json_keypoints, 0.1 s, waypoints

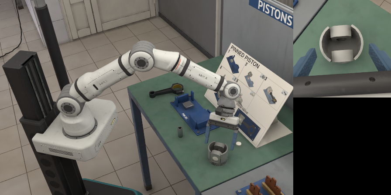R 702 20 72, -7 -54 -84, -99 11 1, 96. Camera 867 -1011 1136, -32 72 -61, 94 33 -10
{"arm": {"points": [710.2, 85.5, 172.1, 759.6, 13.8, 71.2, 644.4, 27.0, 72.1]}}

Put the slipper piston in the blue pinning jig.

{"arm": {"points": [708.1, 70.4, 148.0, 757.9, -0.8, 47.0, 642.6, 12.0, 47.7]}}
